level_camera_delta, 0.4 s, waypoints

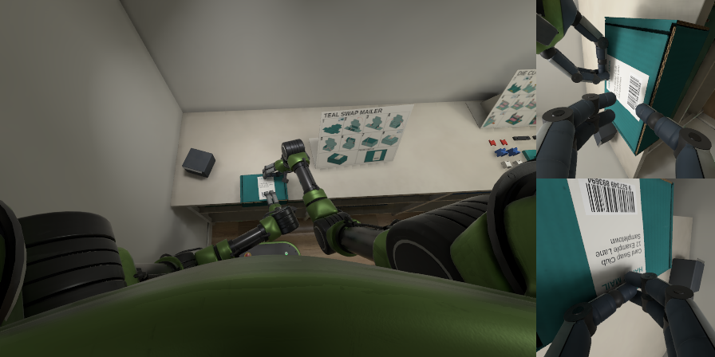R -5 894 391, -68 73 -8, -73 -68 -4, 0, tips 0 4 141, 12 8 147, -12 8 147. L 3 864 268, -26 57 78, 6 81 -58, 22, tips 0 20 145, 12 -19 146, -12 -19 147. Base. Camera 978, 0 92 39, 100 0 0

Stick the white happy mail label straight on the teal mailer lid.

R501474481499500500500t500498501i500494498m500493498 L487532460512521490485t500491500i500507500m500508500 B500500500
